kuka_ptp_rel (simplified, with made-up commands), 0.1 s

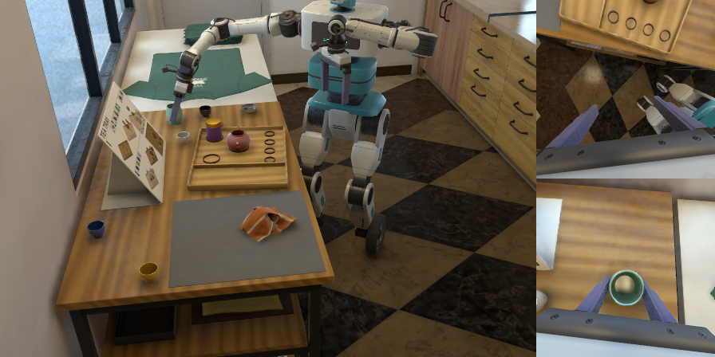R joints 62 78 -69 86 -115 77 75, 461 -605 857, 15 -31 -94, -90 -43 0, 69. L joints 103 29 -82 106 106 -100 41, 395 91 1035, 0 0 -100, -62 -78 0, 128. Torso joints 344. Base. Camera 2206 705 1872, -76 -38 -53, -43 90 -3

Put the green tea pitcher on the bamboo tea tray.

R: PTP_REL {A1 0.70, A2 -0.19, A3 0.44, A4 0.24, A5 0.07, A6 1.10, A7 -0.54}
R: GRIP(64.8)
